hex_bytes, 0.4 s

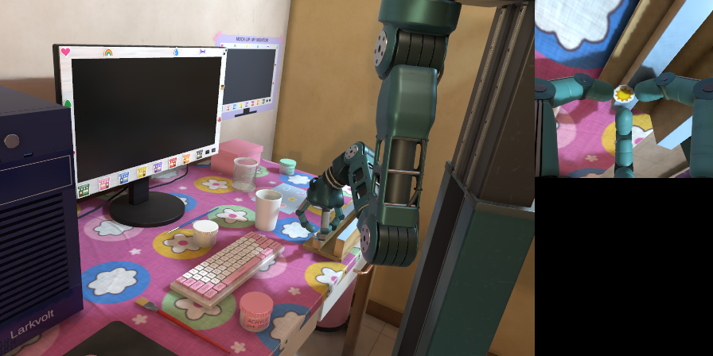R 193 510 943, 0 100 0, 86 0 -51, 25, tips 0 -20 136, 18 10 136, -18 11 136. Base. Camera 548, 4 36 93, 99 -11 0

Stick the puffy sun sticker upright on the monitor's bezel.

8077FB835800800800D688008008007EF8058098147FA80A800800800
